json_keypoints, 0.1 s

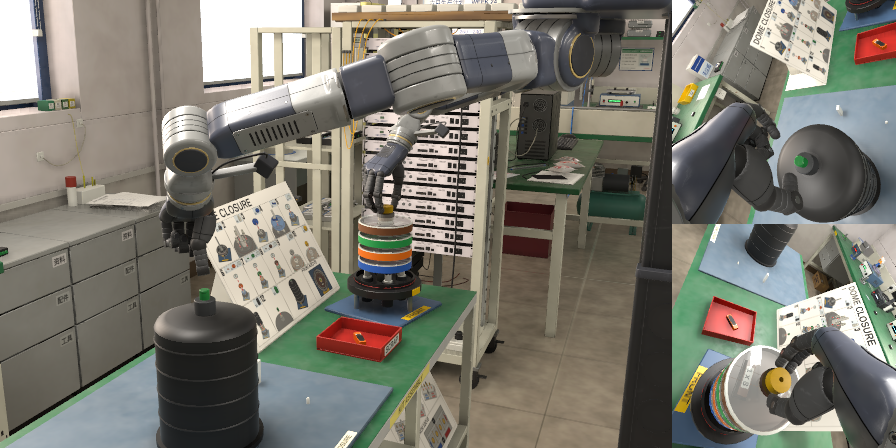R 480 -143 247, 0 -1 -100, 36 93 -1, 35, tips 15 22 124, 24 71 125, 6 72 126, -10 40 66, -21 39 59. L 510 509 278, 0 0 -100, -64 77 0, 30, tips 16 -16 107, 16 -78 107, 7 -44 74, -10 -40 66, -21 -39 59. Base. Camera -111 1341 611, 42 -87 -25, -90 -44 0
{"right": {"points": [480.6, -141.8, 366.6, 470.3, -168.2, 246.8, 489.9, -117.2, 246.3], "thumb": [14.9, 21.9, 124.3], "index": [23.8, 71.5, 125.3], "middle": [5.9, 71.8, 125.8], "ring": [-9.6, 40.2, 66.4], "little": [-21.3, 38.9, 59.5]}, "left": {"points": [509.8, 508.6, 398.0, 493.8, 528.2, 278.1, 525.6, 489.8, 278.0], "thumb": [16.0, -15.9, 107.0], "index": [16.1, -77.7, 107.5], "middle": [6.5, -43.8, 74.3], "ring": [-9.6, -40.3, 65.7], "little": [-21.2, -39.0, 59.2]}, "base": [0.0, 0.0, 0.000]}

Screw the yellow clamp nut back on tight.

{"right": {"points": [480.2, -140.7, 367.0, 479.4, -169.0, 247.3, 480.4, -114.6, 246.8], "thumb": [15.1, 21.5, 124.3], "middle": [5.9, 71.9, 125.7], "little": [-21.4, 38.9, 59.6]}, "left": {"points": [509.8, 508.3, 398.5, 493.7, 527.9, 278.6, 525.6, 489.5, 278.4], "thumb": [15.1, -16.0, 107.0], "index": [16.1, -77.4, 107.7], "middle": [6.6, -43.8, 74.4], "ring": [-9.7, -40.2, 65.0], "little": [-21.6, -38.9, 58.6]}, "base": [0.1, -0.1, 0.000]}
